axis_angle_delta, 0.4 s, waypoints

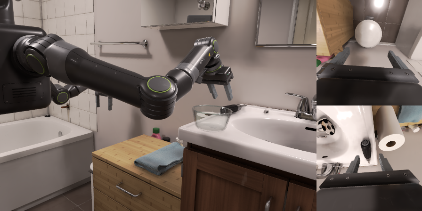R 593 -556 334, 56 -9 -82, 10 99 -5, 54. L 641 234 155, 0 0 -100, 0 100 0, 110. Camera -243 -932 479, 75 62 -21, 64 -77 3

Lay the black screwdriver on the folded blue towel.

right position: 0.8 -1.0 0.0; rotation: -0.16 -0.26 -0.95 2.2
left position: -0.1 0.0 0.1; rotation: -0.72 -0.70 0.05 0.1
